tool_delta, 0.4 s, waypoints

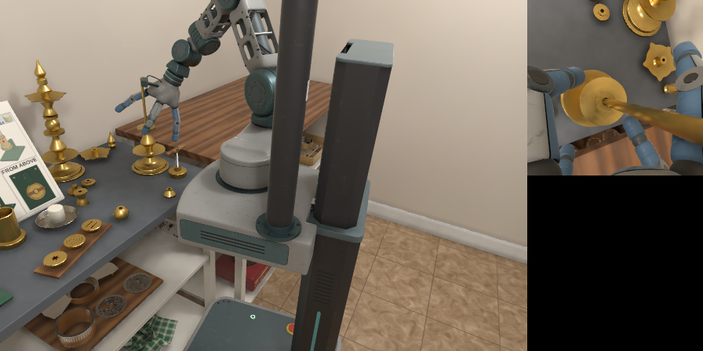R -351 467 1135, -50 86 -12, -15 5 99, 70, tips 0 -60 157, 98 0 156, 0 28 157, -97 0 156. Base. Camera 579, 3 49 87, 100 -6 0

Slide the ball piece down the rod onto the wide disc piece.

R505501479500500500504t500499500i500500500m500504500r500500500 B500500500
